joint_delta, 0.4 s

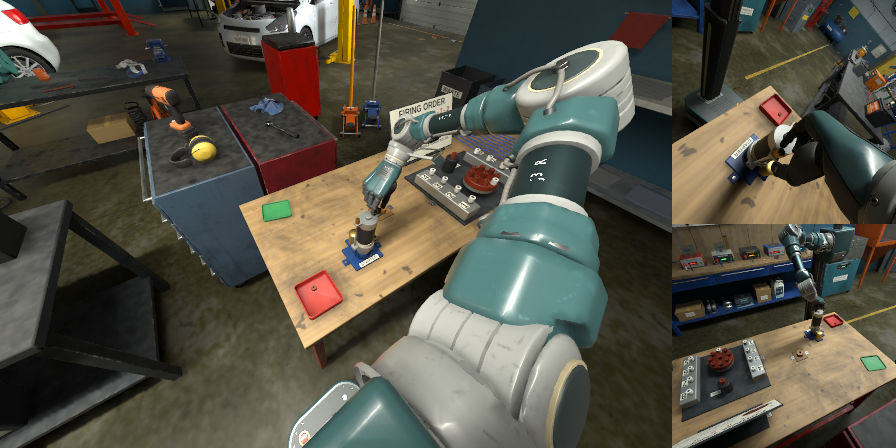R joints -40 114 1 80 -23 73 56, 402 -443 1060, 0 0 -100, -13 99 0, 13, tips 15 27 125, 15 67 126, 7 43 74, -10 40 66, -21 39 59. Torso joints 832. Base. Head -38 50. Camera 113 -55 1549, 50 -39 -77, -62 -79 0

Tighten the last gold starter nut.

R359614606467359657143499t500500500i500500499m500500500r500500500l500500500 B500500500 E501500
